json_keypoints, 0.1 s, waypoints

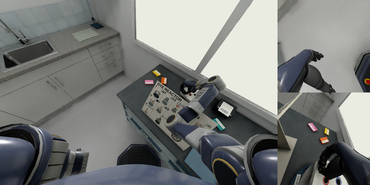R 536 -327 979, -1 1 -100, 91 42 0, 17, tips 15 30 124, 24 63 125, 6 63 125, -10 40 62, -21 39 56. L 29 467 594, -38 -44 -81, -38 -73 57, 96, tips 15 12 123, 21 -106 124, 4 -106 125, -13 -107 122, -28 -104 102. Base. Camera 104 3 1570, 57 2 -82, 4 -100 0
{"right": {"points": [536.3, -327.2, 1099.2, 518.6, -334.3, 979.3, 552.5, -318.8, 979.2], "thumb": [14.9, 30.4, 123.6], "index": [23.9, 62.5, 124.8], "middle": [6.0, 62.8, 124.7], "ring": [-9.9, 40.4, 61.7], "little": [-20.6, 39.2, 55.8]}, "left": {"points": [74.9, 520.1, 691.6, 6.8, 425.1, 627.5, 51.0, 509.2, 560.9], "thumb": [15.1, 12.0, 123.1], "index": [21.1, -105.7, 124.2], "middle": [4.0, -106.2, 125.3], "ring": [-12.5, -106.9, 121.5], "little": [-28.1, -104.4, 102.2]}, "base": [0.0, 0.0, 0.000]}

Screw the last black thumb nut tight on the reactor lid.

{"right": {"points": [536.4, -326.2, 1099.9, 524.3, -323.3, 980.0, 546.8, -328.3, 979.8], "thumb": [18.0, 55.2, 114.6], "index": [21.9, 50.5, 120.8], "middle": [5.9, 50.7, 119.6], "ring": [-9.9, 40.4, 58.7], "little": [-20.7, 39.7, 52.8]}, "left": {"points": [74.9, 520.8, 691.3, 7.0, 425.3, 627.8, 50.6, 509.3, 560.7]}, "base": [0.0, 0.1, 0.000]}
